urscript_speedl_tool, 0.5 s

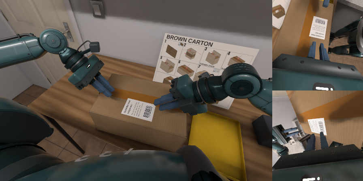R 78 325 241, -68 70 22, 67 71 -23, 17. L -95 321 296, 62 76 -18, -29 1 -96, 14. Base. Head 22 47. Camera 538, 0 73 68, 100 0 0

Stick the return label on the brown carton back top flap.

speedl(in_tool([-0.021, 0.059, -0.192, 0.00, 0.01, 0.00]), a=5) # right
rq_move(59) # right
speedl(in_tool([-0.087, 0.019, -0.191, 0.00, 0.00, 0.01]), a=5) # left
rq_move(68) # left
set_base([0.000, 0.000, 0.000])
set_head([0.00, 0.00])
